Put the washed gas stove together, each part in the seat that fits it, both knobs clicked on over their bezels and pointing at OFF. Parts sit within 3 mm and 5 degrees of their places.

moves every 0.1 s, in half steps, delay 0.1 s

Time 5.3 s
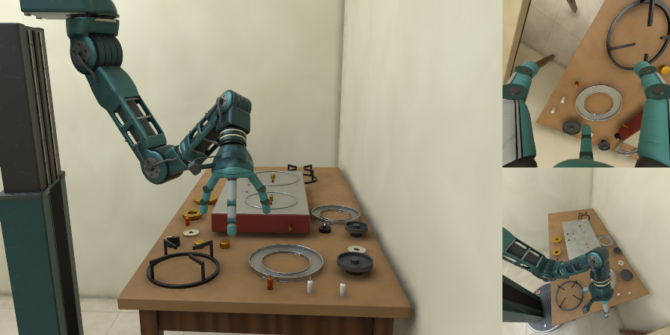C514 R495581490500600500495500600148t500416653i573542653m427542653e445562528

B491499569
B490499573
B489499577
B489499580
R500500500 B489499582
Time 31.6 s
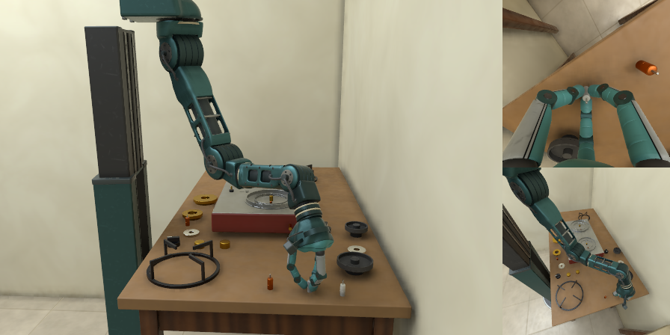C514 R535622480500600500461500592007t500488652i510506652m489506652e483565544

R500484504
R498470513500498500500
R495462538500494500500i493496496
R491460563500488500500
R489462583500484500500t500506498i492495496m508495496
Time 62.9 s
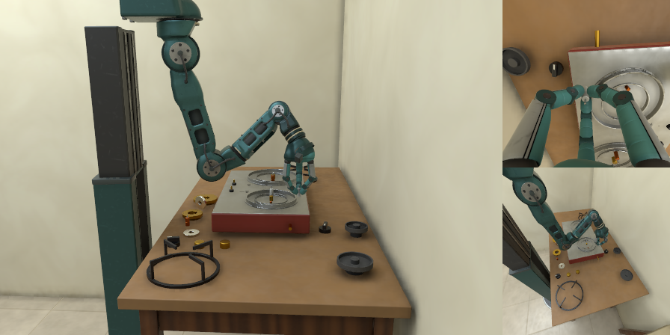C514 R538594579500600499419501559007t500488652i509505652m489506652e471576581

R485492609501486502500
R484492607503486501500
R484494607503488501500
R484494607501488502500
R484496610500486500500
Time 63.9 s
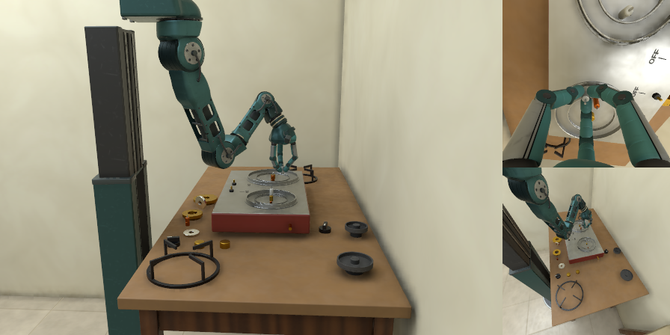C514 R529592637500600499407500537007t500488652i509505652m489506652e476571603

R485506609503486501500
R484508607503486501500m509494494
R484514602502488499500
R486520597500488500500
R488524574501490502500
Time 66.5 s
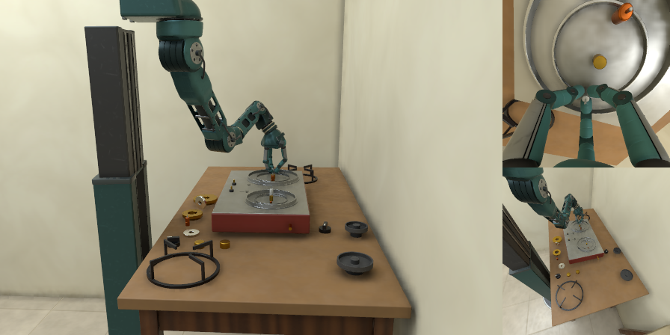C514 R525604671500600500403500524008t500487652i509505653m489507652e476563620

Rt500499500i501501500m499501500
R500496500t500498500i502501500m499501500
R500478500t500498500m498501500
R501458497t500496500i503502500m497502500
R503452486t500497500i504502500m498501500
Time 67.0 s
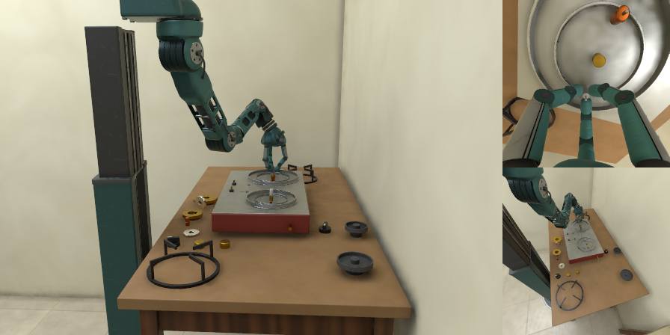C514 R525598671500600500403500524015t500483652i512507653m485508652e477562621

R508460470500502500500
R515470440500506500500t500494500i507504500m495503500
R523480414500510500500t500489500i511506500m490506500
R526488399498512501500t500484500i515509500m485508500
R526494391498512501500t500482500i517510500m483510501
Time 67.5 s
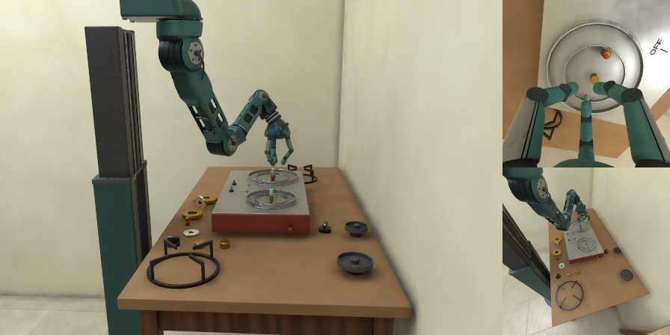C514 R529592654500600500404500530037t500473652i523513653m477513652e478566613

R528498390500512500500t500482500i517510500m483510501
R526502391500512500500t500482500i517510500m483510500
R527504393497512499500t500482500i517510500m483510500
R527504393497510499500t500485500i514508500m486508500
R527506393498510501500
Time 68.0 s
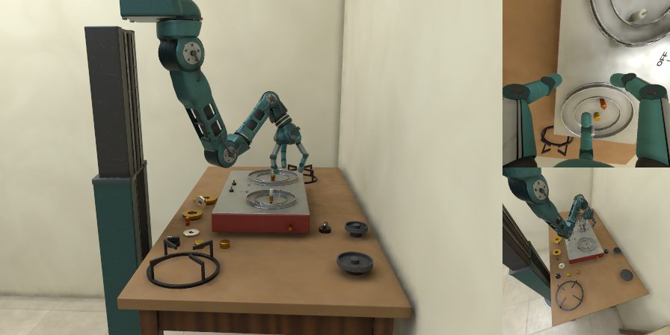C514 R536592625500600500408500540093t500445653i547527653m453527653e478572598

R529508392500512500500
R529508392499512498500
R526508391497512499500
R527508393497512499500
R527512393500512500500
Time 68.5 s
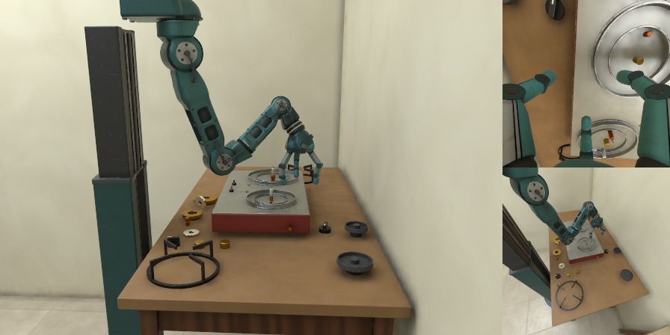C514 R544595593500600500414500550102t500441653i551530653m449530653e477574586

R527512393500512500500
R527512393499512498500
R528512395499512498500
R528512395497512499500
R527514393497510499500
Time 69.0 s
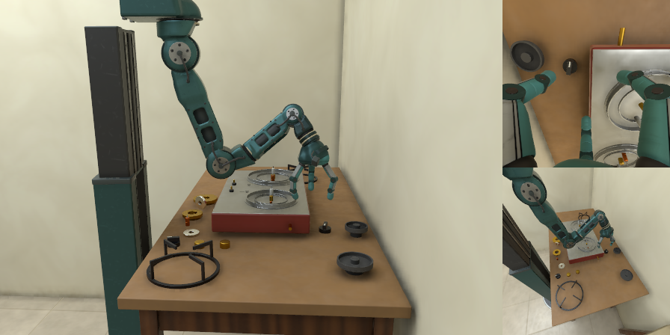C514 R551598568500600500419500559102t500441653i551530653m449530653e480574577

R527516393500510500500
R527516393500512500500
R527516393499512498500
R527518393499512498500
R527520393497512499500
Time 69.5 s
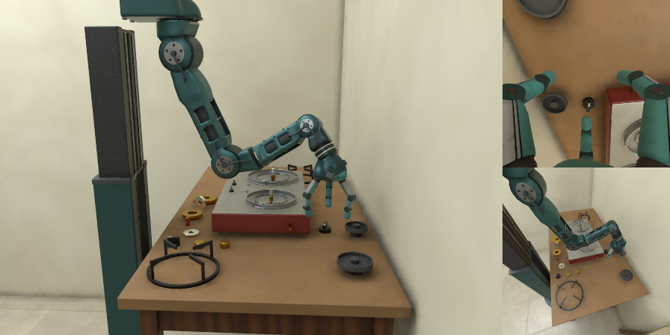C514 R558602539500600501426499567102t500441653i551530653m449530653e487570567

R527522396497512499500
R527524396499512498500
R528526398499510498500
R526528403497510499500
R521528422497508499500
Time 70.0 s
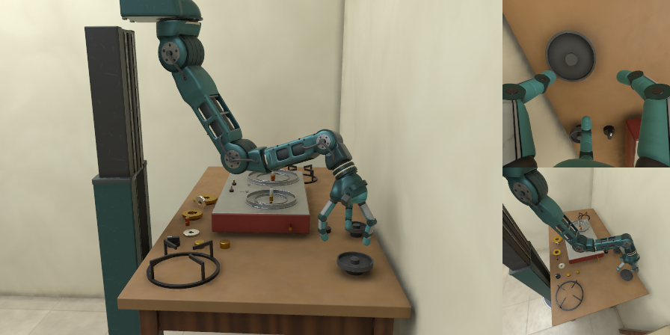C514 R565609511499600501433499574102t500441653i551530653m449530653e496563554

R513526448499506498500
R506516475
R503506493
hold
hold
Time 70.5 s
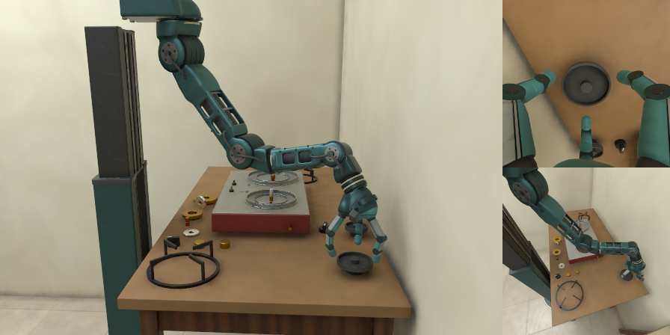C514 R567613504500600500435500576102t500441653i551530653m449530653e499559550

hold
hold
R500514500
R500528500t500503500i498499500m501499500
R498534501t500506500i496498500m503498500
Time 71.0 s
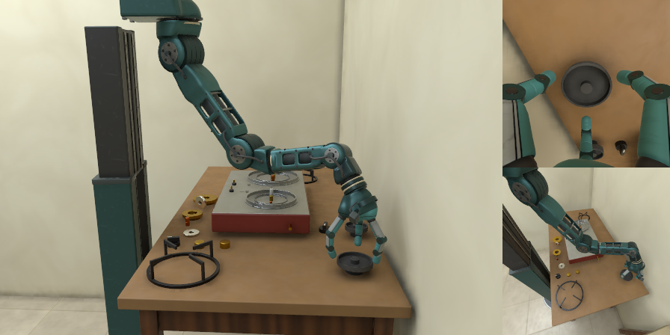C514 R567616504500600500435500576101t500441653i551530653m449530653e499560550

R500530500
R500518500t500503500i496498500m504498500
Rt500502500i496498500m504498500
R500500500t500504500i496498500
Ri496498500m504498500
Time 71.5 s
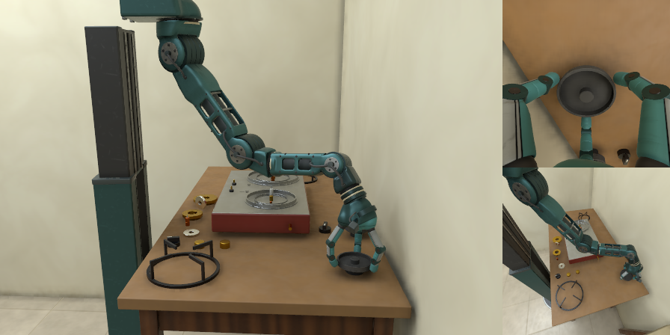C514 R567620504500600500435500576088t500448653i545526653m454527653e499560550

Rt500505500i496498500m504498500
Rt500499500i500500499m504498500
Rt500504499i495497499m504498499
Rt500511499i487492498m513493498
R498496501t500518497i478487496m520488496
R499480505t500518497i477487495m522487495
R498462513
R491450536500496500500
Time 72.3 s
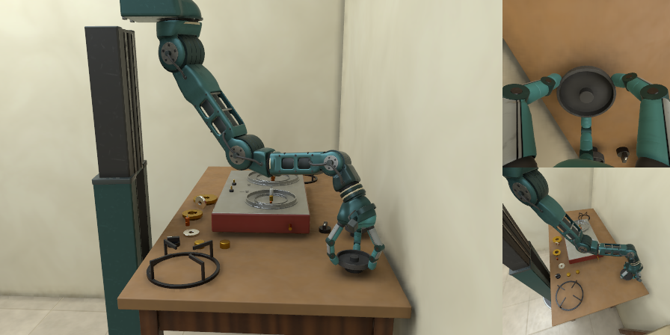C514 R567615506500600500435500576083t500450652i543525652m456525652e498560551

R481446562500490500500
R476448584500488500500
R473454595498488501500
R471460601501486502500
R471464603501486502500
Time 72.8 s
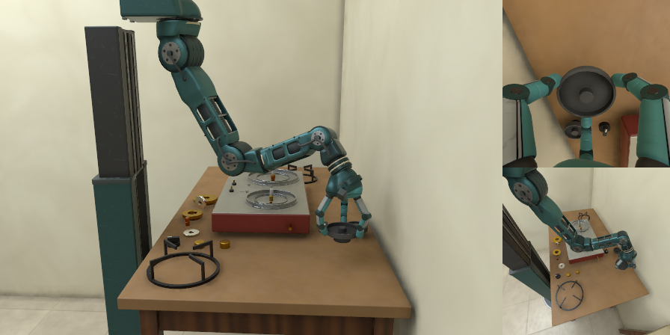C514 R560603529500600500426501568083t500450652i543525652m456525652e490568562

R471466603501486502500
R470470606501486502500
R470472606501486502500
R470474606501486502500
R470474606503486501500
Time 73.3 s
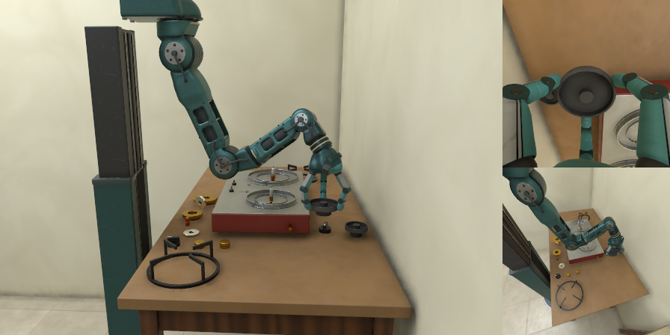C514 R553596554500600499419500559083t500450652i543525652m456525652e482573573

R472476605503484501500
R472478605500484500500
R471480608500486500500
R469482609501486502500
R471482608501486502500
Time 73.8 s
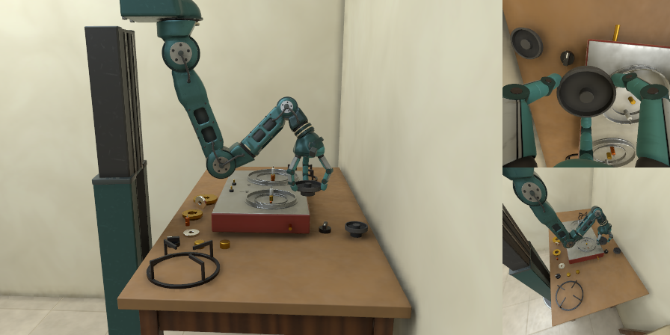C514 R544590586500600499411500546083t500450652i543525652m456525652e478574582

R472482605501486502500
R472484605503486501500
R470486606502484499500
R468488607500484500500
R468490607501486502500
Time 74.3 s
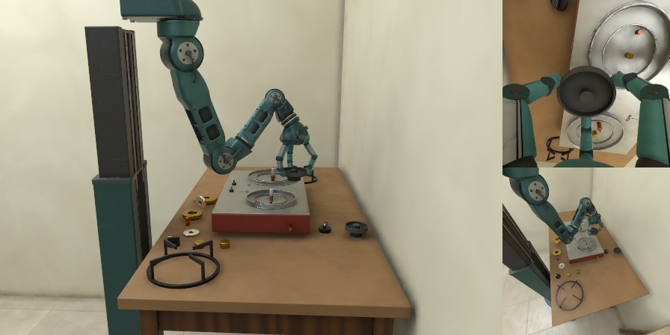C514 R537587611500600499406501534083t500450652i543525652m456525652e477573592

R470492606501486502500
R470494606503486501500
R471496608503486501500
R470502606500486500500
R469508604500484500500
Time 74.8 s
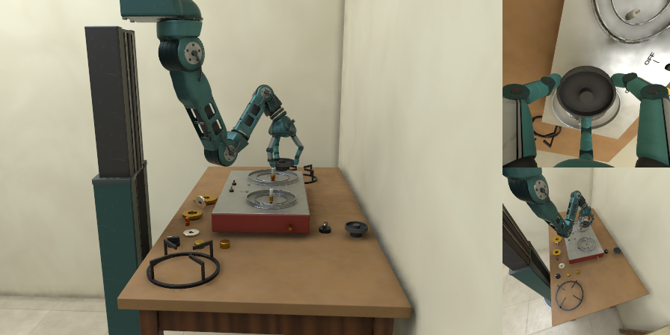C514 R529587640500600499402500522083t500450652i543525652m456525652e477569605

R473516595502486499500
R476526582503488501500
R485534553
R493534527503496501500
R498522508
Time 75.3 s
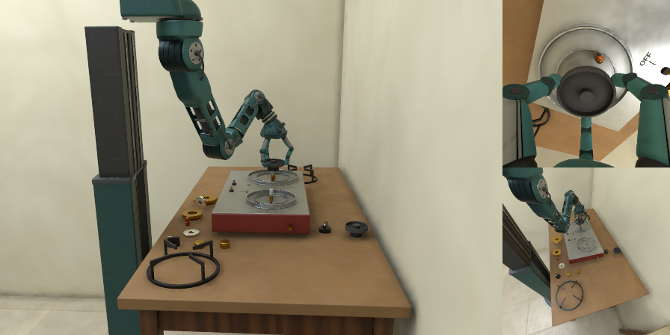C514 R524594659500600500401500513083t500450652i543525652m456525652e475568612

hold
R501498497500500500500
hold
hold
R502502499
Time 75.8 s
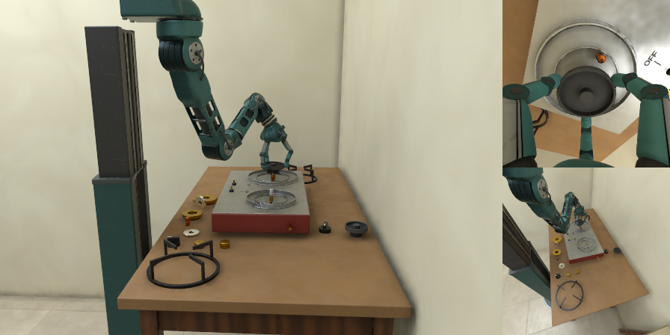C514 R524595659500600500401500513083t500450652i543525652m456525652e475568612

R501506497
R501508497
R501508497
R499508498
R500508500
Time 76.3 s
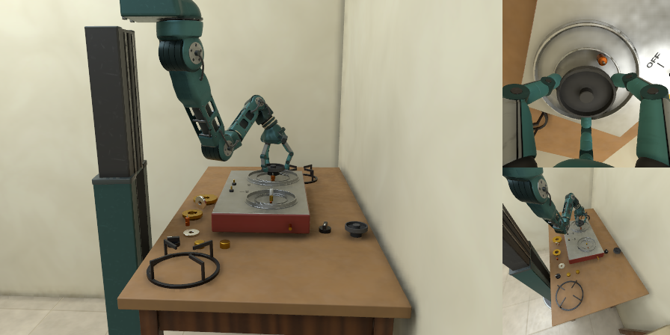C514 R524597658500600500401500513083t500450652i543525652m456525652e474568611

R500508500
R500508500
R499508498
R499508498
R500508500
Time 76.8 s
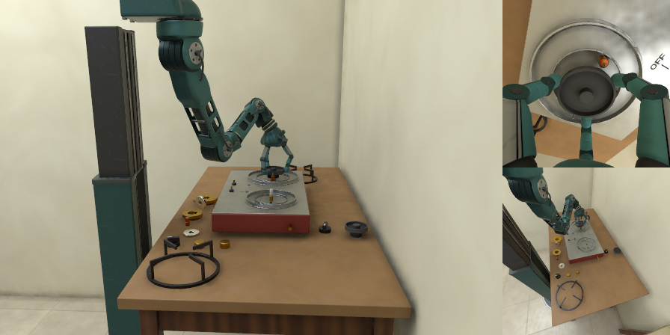C514 R524600658500600500401500513083t500450652i543525652m456525652e474569610

R500506500
hold
R500500500
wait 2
Rt500513498i484490497m516490497
Rt500504500i494497500m506497500
Rt500499500i501500500m499500500
Rt500499500i501501500m499501500
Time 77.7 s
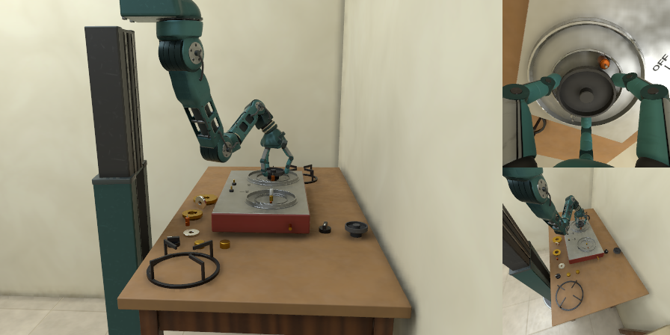C514 R524601658500600500401500513087t500449652i545526652m454526653e473569609

Rt500498500i501501500m499501500
R500496500t500498500i502501500m498501500
R500482500t500494500i505503500m495503500
R497468499500498500500
R488468495500490500500i503502500m497501500
R480478493500482500500t500499500
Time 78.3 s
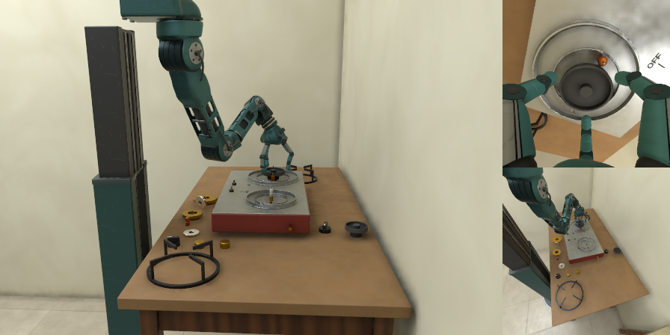C514 R523596658500600500401500510098t500443652i549528653m450529653e474569610

R471486490500474500500
R465486488500468500500t500504500i498499500m502499500
R461488486500464500500t500505500i496498500m504498500
R462490487500464500500t500505500
R462494487500466500500t500505500i496498500m504498500
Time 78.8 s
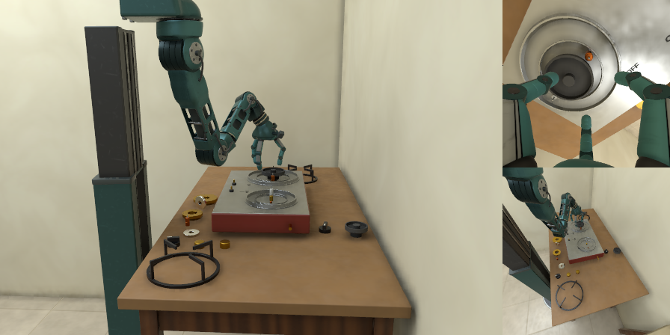C514 R514592655500600500402500481091t500447652i547527653m453527653e469572605

R462494487500466500500t500505500i496498500m504498500
R462494487500464500500i496498500m504498500
R462494487500464500500
R461496486498466501500t500508499i490494499m510494499
R461498486499466503500t500502500i498499500m502499500
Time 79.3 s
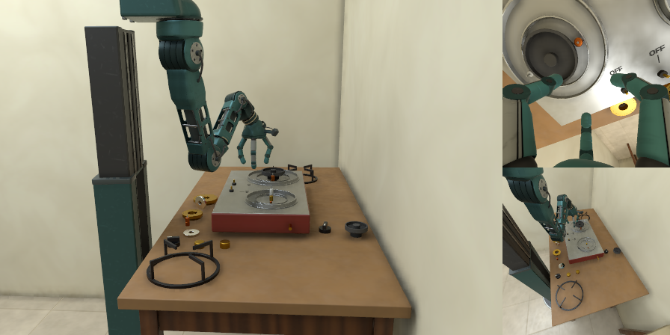C514 R504591651501600500413501451079t500453652i541524652m458524652e464575598

R464500486501466502500t500499500i501500500
R465502488500468500500
R472504491500474500500
R480506493500480500500
R491504496
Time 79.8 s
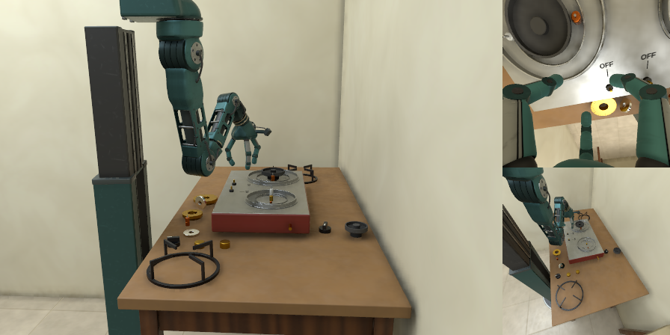C514 R496592649501600500429501430079t500452652i542524652m459524653e460577591

R497502499
R500500500
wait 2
B499500495
B496500487
B494500476
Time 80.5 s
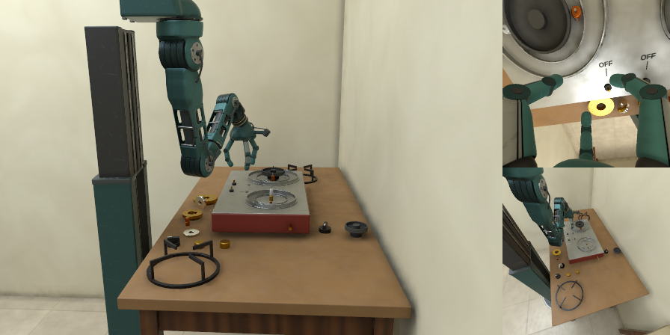C514 R496592648501600500429500430079t500452652i542524652m459524653e459577590

B491500467
B489500458
B486501450
R499500498 B485501441
B483501436
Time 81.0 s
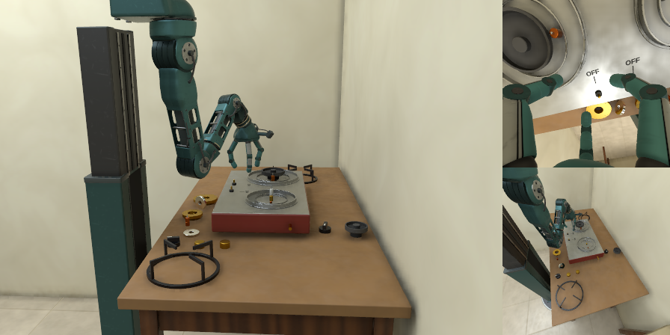C514 R500592636501600500418500443079t500452652i542524652m459524653e455577586

R502500499 B481501431
B480501426
B479502420
B478502418
B478502417
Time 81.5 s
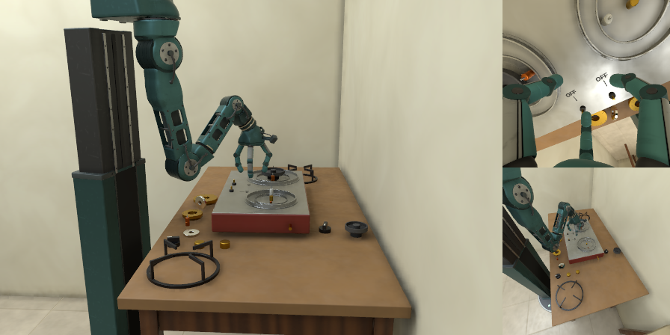C514 R504592618500600500406500465079t500452652i542524652m459524653e446577581

B478502419
B478502419
R500500500 B478502421
B480502424
B481502428
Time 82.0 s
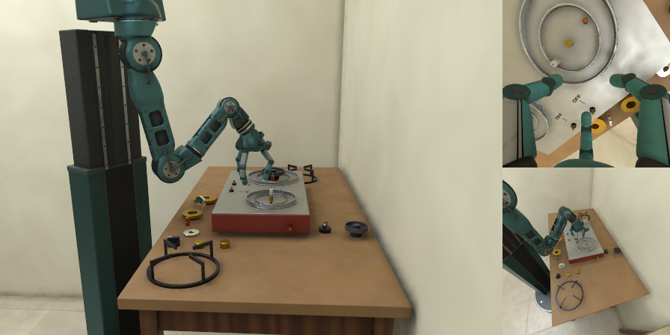C514 R501592597500600500400500494079t500452652i542524652m459524653e435577578

B482501433
B483501440
R501500502 B485501447
B488501453
B490501462
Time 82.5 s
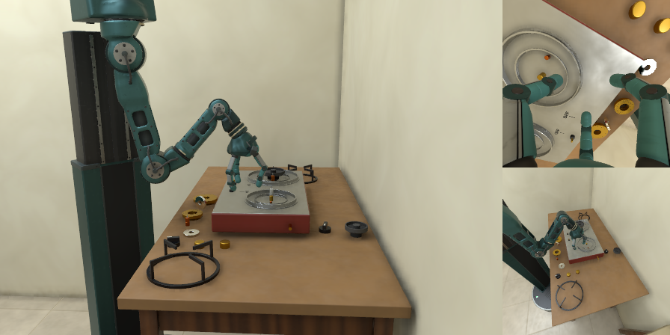C514 R495592582500600500402500517079t500452652i542524652m459524653e427577578

B493501472
B495501481
R501500502
B496501502
B491500516
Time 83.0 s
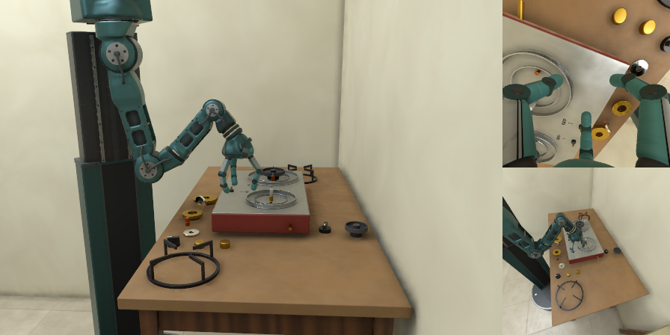C514 R492592577500600500403500525079t500452652i542524652m459524653e424577579

B482500532
R499498505500498500500 B473499547
B465499560
R495498508 B460498570
B457497577
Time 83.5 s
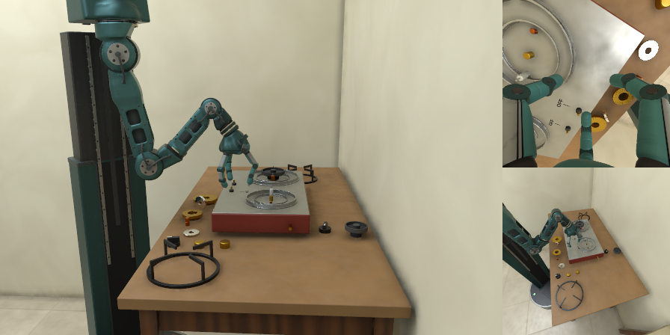C514 R485592605500600500400500508079t500452652i542524652m459524653e418577595

R498500501 B455497580
B456497578
B458497573
B462497566
B468498556
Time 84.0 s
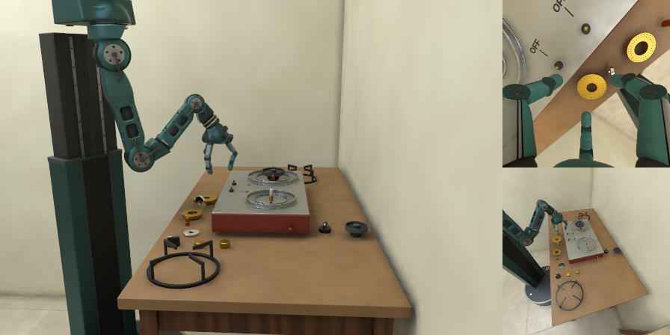C514 R464592646500600500402500481079t500452652i542524652m459524653e403577618

B476498543
R503500493 B484499528
B492499512
R506502494
hold
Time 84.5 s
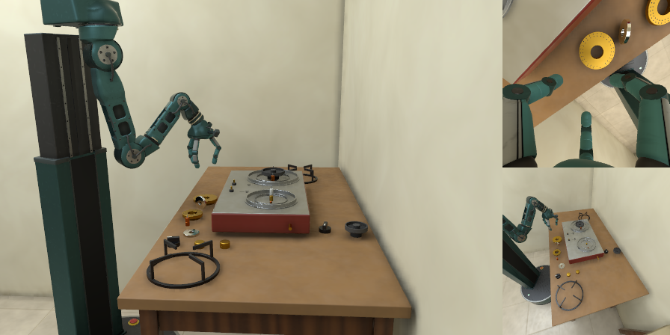C514 R455592657501600500404500472079t500452652i542524652m459524653e396577624

hold
hold
hold
R499498494500508500500t500502500i498499500m502499500 B500500500
R501500486500516500500
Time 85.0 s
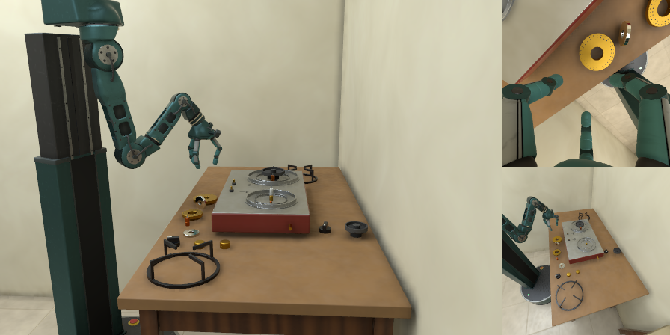C514 R456592657500600500404500473079t500452652i542524652m459524653e396577624

R502506476500524500500t500507500i491495499m509495499
R500510469500530500500t500503500i497498500m503498500
R499514468500534500500t500506499i493496499m507496499
R499518468500536500500t500499500i501501500m498501500
R499520468500536500500t500499500
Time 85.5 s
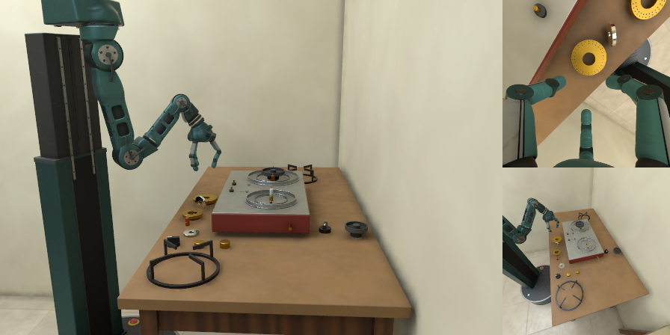C514 R456594650500600500400500498065t500458652i535520652m465520652e393577622

R499520468500536500500
R499520468500536500500
R498522466498534501500
R498522466498534501500
R499522468499536498500
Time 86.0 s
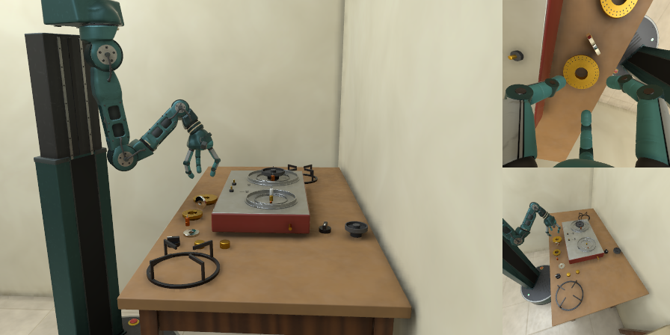C514 R455600641500600500405500531070t500457652i537521652m463522652e390578619

R499522468499536498500
R499524468500534500500
R501524467500534500500
R501526467498536501500
R499526468498536501500
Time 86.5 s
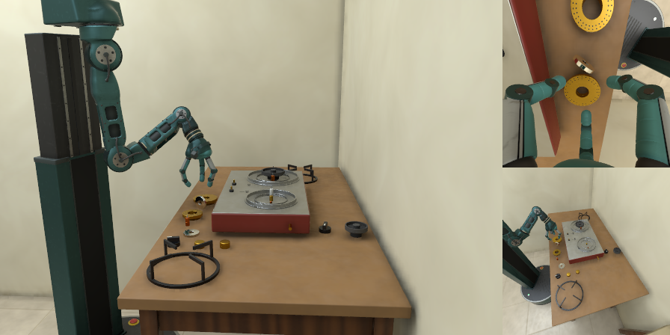C514 R456606632500600500420500560070t500457652i537521652m463522652e388578618

R499526468500534500500
R499528468500534500500
R499530470500534500500
R499530475500526500500
R499526482498518501500
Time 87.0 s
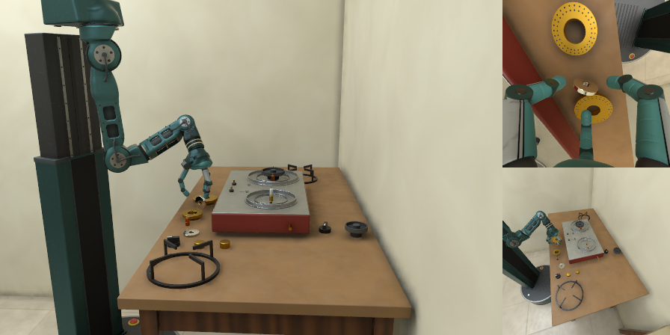C514 R455615623500600501444499583070t500457652i537521652m463522652e387578617

R499516491
R502506499499502498500
hold
R500498500500500500500
hold
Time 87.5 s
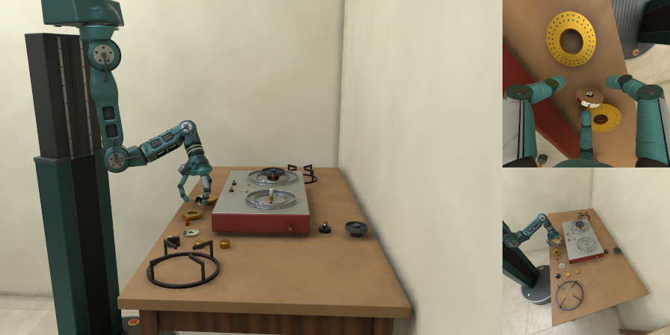C514 R455617622500600500448500585070t500457652i537521652m463522652e386578617

R500500500
hold
R494500494
R487500487
R485500483
R485498483
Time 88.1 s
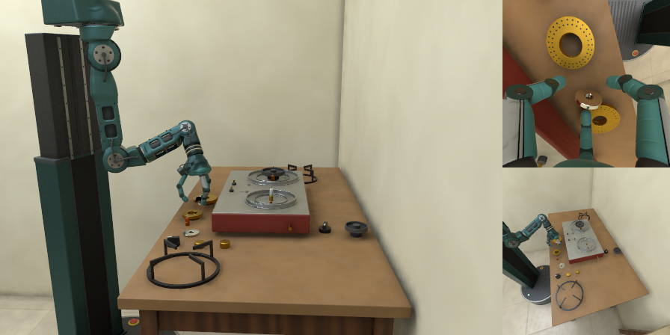C514 R454617620500600500448500585070t500457652i537521652m463522652e384578616

R485498483
R486498485
R492500491
R498500497
hold
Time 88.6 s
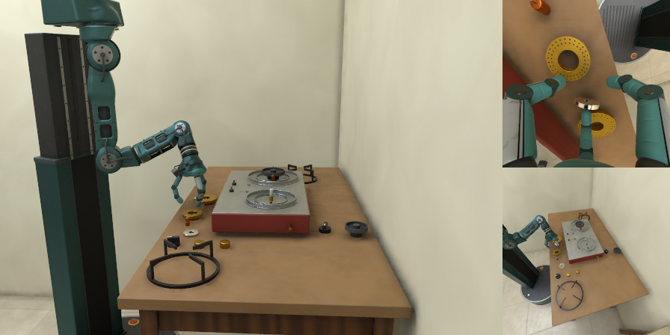C514 R451616617500600500448500585070t500457652i537521652m463522652e381578615

hold
hold
hold
hold
R501500502500492500500t500501500m501500500
